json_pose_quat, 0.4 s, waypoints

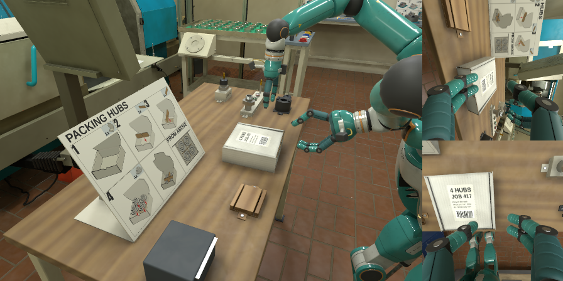R 505 -297 1030, 1 2 -100, -27 -96 -2, 50, tips 0 -34 145, 12 33 147, -12 32 146. L 430 -84 1019, 85 -29 -43, 38 -23 90, 50, tips 0 34 146, 12 -33 146, -12 -33 147. Base. Camera 632 636 1422, 7 -85 -52, -100 -9 1
{"right": {"position": [0.505, -0.297, 1.030], "rotation": [0.008, -0.991, 0.135, -0.006], "gripper": 0.050, "thumb": [0.000, -0.034, 0.145], "index": [0.012, 0.033, 0.147], "middle": [-0.012, 0.032, 0.146]}, "left": {"position": [0.430, -0.084, 1.019], "rotation": [0.417, 0.711, 0.460, 0.331], "gripper": 0.050, "thumb": [0.000, 0.034, 0.146], "index": [0.012, -0.033, 0.146], "middle": [-0.012, -0.033, 0.147]}, "base": [0.000, 0.000, 0.000]}

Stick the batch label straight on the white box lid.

{"right": {"position": [0.478, -0.320, 1.052], "rotation": [0.007, -0.991, 0.136, -0.002], "index": [0.012, 0.034, 0.147], "middle": [-0.012, 0.033, 0.146]}, "left": {"position": [0.429, -0.084, 1.019]}}
